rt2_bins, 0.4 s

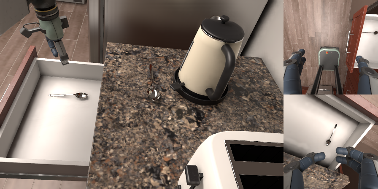R 636 -348 941, 2 -14 -99, 87 49 -5, 23, tips 0 -21 130, 12 19 130, -12 19 131. L 555 -14 1101, 0 0 -100, 0 -100 0, 126, tips 0 75 145, 12 -74 147, -12 -74 147. Camera 15 -528 1435, 70 -10 -71, -2 -99 13

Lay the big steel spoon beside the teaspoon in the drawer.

0 129 75 137 121 130 185 208 128 128 128 128 128 128 128 128 128 128 128 128 128 128 128 0 128 128 128 128 128 128 128 128 128
